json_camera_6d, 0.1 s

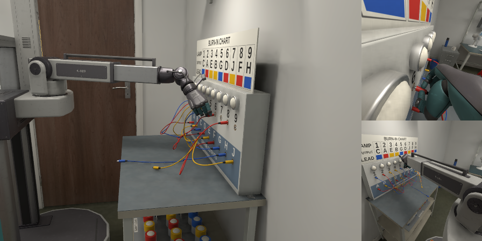R 130 -17 1154, 49 83 27, 13 23 -96, 0, tips 17 38 104, 19 58 104, 7 33 70, -8 29 63, -17 31 56. Base. Camera 469, 2 -97 -23
{"arm": {"position": [0.130, -0.017, 1.154], "rotation": [0.859, -0.511, -0.003, 0.134, 0.232, -0.963], "gripper": 0.000, "thumb": [0.017, 0.038, 0.104], "index": [0.019, 0.058, 0.104], "middle": [0.007, 0.033, 0.070], "ring": [-0.008, 0.029, 0.063], "little": [-0.017, 0.031, 0.056]}, "base": [0.000, 0.000, 0.000]}

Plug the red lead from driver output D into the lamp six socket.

{"arm": {"position": [0.131, -0.019, 1.152], "rotation": [0.860, -0.511, -0.005, 0.132, 0.233, -0.964], "gripper": 0.000, "thumb": [0.021, 0.059, 0.088], "index": [0.023, 0.041, 0.091], "middle": [0.007, 0.033, 0.070], "ring": [-0.008, 0.029, 0.062], "little": [-0.017, 0.031, 0.057]}, "base": [0.000, 0.000, 0.000]}
